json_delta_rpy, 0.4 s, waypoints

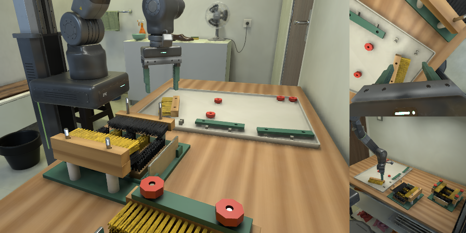R 428 -138 104, 0 0 -100, -79 -61 0, 77. Base. Camera 693 -799 301, -30 88 -38, 95 32 -1

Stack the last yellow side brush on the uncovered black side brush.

{"arm": {"position": {"x": -5.5, "y": 84.6, "z": -49.7}, "rotation": {"roll": 0.0, "pitch": -0.1, "yaw": -21.8}}}
